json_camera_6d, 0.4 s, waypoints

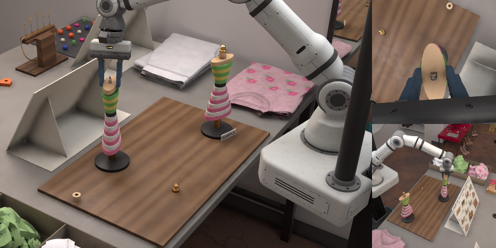R -220 -121 1797, -6 95 29, -100 -7 1, 37. Camera 1144, 4 -85 -52
{"arm": {"position": [-0.220, -0.121, 1.797], "rotation": [-0.033, 0.290, -0.957, -0.998, -0.066, 0.014], "gripper": 0.037}}

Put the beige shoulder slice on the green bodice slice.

{"arm": {"position": [-0.220, -0.118, 1.798], "rotation": [-0.035, 0.289, -0.957, -0.998, -0.062, 0.018], "gripper": 0.058}}
